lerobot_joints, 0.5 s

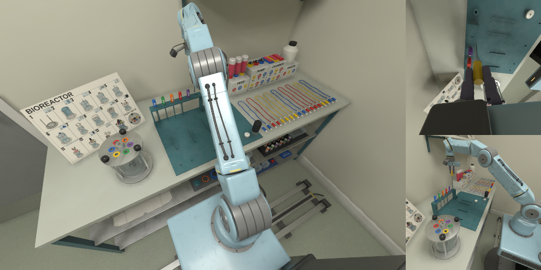R joints 7 49 -14 42 -24 108 18, 703 -139 317, 1 0 -100, -94 -35 -1, 15. Torso joints 528. Base. Camera 9 150 710, 56 -28 -78, -45 -89 0
{"j1.pos": 7.4, "j2.pos": 49.3, "j3.pos": -14.0, "j4.pos": 42.4, "j5.pos": -23.6, "j6.pos": 107.7, "j7.pos": 18.3, "grip.pos": 21, "t1.pos": 527.9, "forward.pos": 0.0, "left.pos": 0.0, "turn_left.pos": 0.0}

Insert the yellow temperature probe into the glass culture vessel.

{"j1.pos": -2.7, "j2.pos": 31.8, "j3.pos": -14.1, "j4.pos": 72.2, "j5.pos": -19.6, "j6.pos": 91.3, "j7.pos": 28.9, "grip.pos": 0, "t1.pos": 527.9, "forward.pos": 0.1, "left.pos": 0.2, "turn_left.pos": 0.0}
